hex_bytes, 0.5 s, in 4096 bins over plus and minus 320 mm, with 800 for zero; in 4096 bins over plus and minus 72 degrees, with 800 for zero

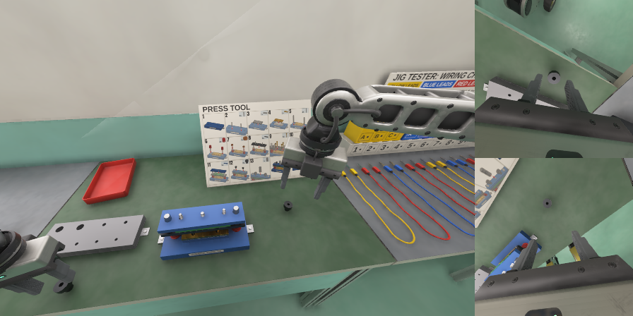R 152 303 262, -1 100 1, 92 1 -39, 68. L -393 420 105, 0 100 0, -93 0 -37, 46. Base. Camera 476, 0 62 78, 100 0 0

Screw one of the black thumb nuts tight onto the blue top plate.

88E91885C7FE7FE6AE62480080080080080080095E800800800
